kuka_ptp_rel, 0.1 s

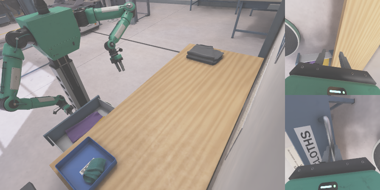R joints 24 42 -117 100 -47 -81 38, 281 -231 674, 82 0 -57, -57 -1 -82, 14. L joints 92 54 -125 132 38 -62 6, 470 223 964, 44 -6 -90, 90 0 44, 46. Torso joints 758. Base. Camera 1349 -467 1646, -52 53 -67, 77 63 -10

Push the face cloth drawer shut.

R: PTP_REL {A1 0.61, A2 0.03, A3 0.52, A4 -0.21, A5 0.59, A6 0.91, A7 -0.28}
R: GRIP(0.0)
